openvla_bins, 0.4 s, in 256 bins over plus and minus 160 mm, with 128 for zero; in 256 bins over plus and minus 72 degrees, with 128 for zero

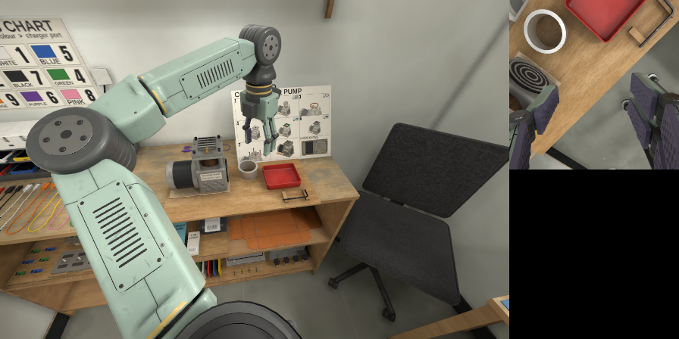R 12 -78 571, 1 74 67, 77 43 -48, 68. Base. Head -11 42. Camera 553, 0 -74 -67

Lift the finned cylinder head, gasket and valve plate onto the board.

48 114 145 128 89 93 250 128 128 128 128 128
